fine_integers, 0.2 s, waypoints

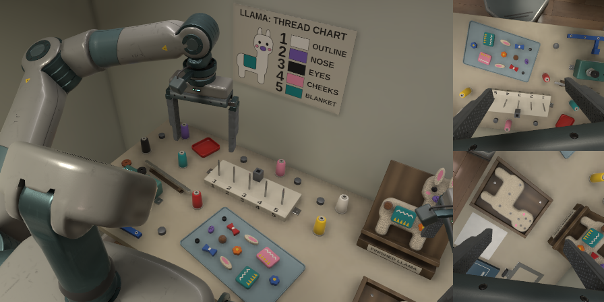R 386 -491 269, 15 -1 -99, 97 21 15, 128. L 522 35 341, 0 0 -100, 0 100 0, 128. Base. Camera -134 -248 921, 71 25 -65, 32 -95 -1
38623,-49069,26879,18886,23475,1384,12800,52158,3454,34139,27,-31396,-20,12800,0,0,0

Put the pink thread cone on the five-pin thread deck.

38313,-49152,25854,22320,20118,2115,12800,52169,3444,34118,26,-31393,-43,12800,-5,-3,2
